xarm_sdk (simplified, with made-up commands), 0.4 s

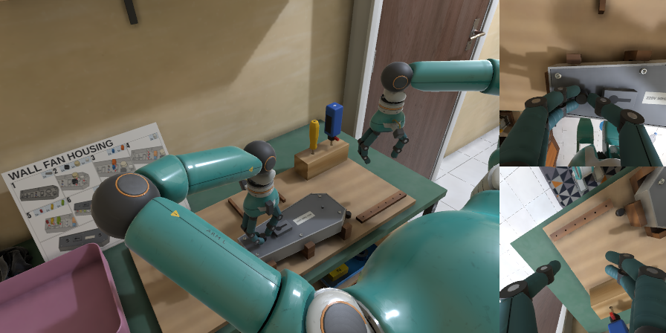R 415 -291 173, 0 0 -100, 45 89 0, 66, tips 0 -42 145, 12 41 146, -12 41 146. L 417 119 108, -1 2 -100, -1 -100 -2, 10, tips 0 15 145, 12 -12 146, -12 -13 146. Base. Camera -51 397 736, 70 -38 -60, -53 -85 -7
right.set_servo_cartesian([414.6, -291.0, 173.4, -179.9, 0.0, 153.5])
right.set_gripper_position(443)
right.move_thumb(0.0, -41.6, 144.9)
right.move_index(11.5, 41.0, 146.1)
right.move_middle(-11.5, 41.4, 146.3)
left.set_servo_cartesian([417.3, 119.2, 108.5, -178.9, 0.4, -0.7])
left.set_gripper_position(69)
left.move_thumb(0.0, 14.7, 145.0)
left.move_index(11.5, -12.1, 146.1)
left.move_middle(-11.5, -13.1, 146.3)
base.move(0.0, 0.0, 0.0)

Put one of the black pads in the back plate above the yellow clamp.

right.set_gripper_position(445)
right.move_thumb(0.0, -41.7, 145.0)
right.move_index(11.5, 40.7, 146.1)
right.move_middle(-11.5, 41.5, 146.3)
left.set_servo_cartesian([417.5, 119.2, 106.0, -178.9, 0.4, -0.7])
left.set_gripper_position(0)
left.move_thumb(0.0, 10.4, 143.4)
left.move_index(11.5, -8.4, 144.8)
left.move_middle(-11.5, -8.0, 144.4)
base.move(-0.2, -0.2, 0.0)
